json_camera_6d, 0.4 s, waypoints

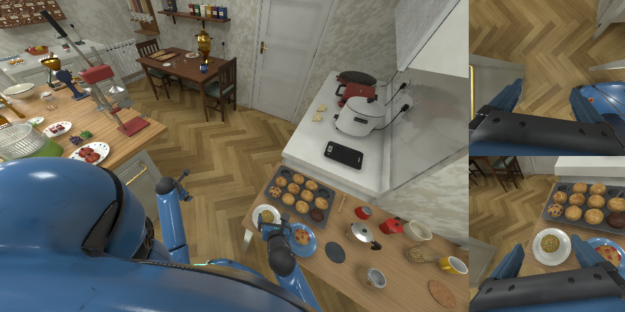R 163 274 677, 11 -14 98, 99 12 -9, 94. L -265 184 809, -2 30 95, 74 64 -19, 94. Base. Camera 872, 0 -64 -77
{"right": {"position": [0.163, 0.274, 0.677], "rotation": [0.101, -0.984, -0.148, 0.989, 0.115, -0.094], "gripper": 0.094}, "left": {"position": [-0.265, 0.184, 0.809], "rotation": [0.669, -0.705, 0.238, 0.743, 0.641, -0.190], "gripper": 0.094}, "base": [0.000, 0.000, 0.000]}

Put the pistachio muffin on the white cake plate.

{"done": true}
